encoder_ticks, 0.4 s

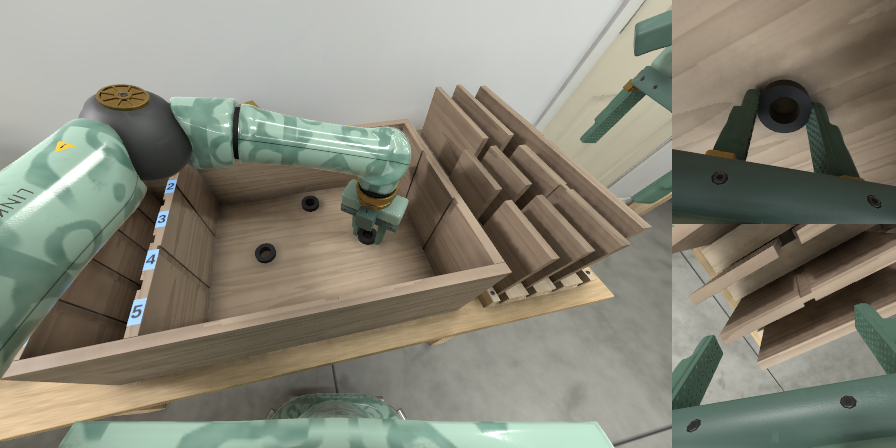R joints 123 72 -87 108 -129 139 -101, 451 -381 237, 0 1 -100, 100 -6 -1, 110. L joints 104 -1 -105 82 118 -90 82, 479 -68 16, 0 0 -100, -47 -88 0, 40. Torso joints 214. Base. Head 0 54. Camera 195 0 450, 58 0 -81, 0 -100 0
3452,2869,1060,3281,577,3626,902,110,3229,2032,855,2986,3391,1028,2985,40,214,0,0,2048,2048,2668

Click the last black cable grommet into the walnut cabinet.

3453,2870,1060,3282,577,3627,902,110,3232,2032,856,2988,3396,1026,2987,30,214,0,0,2048,2048,2668
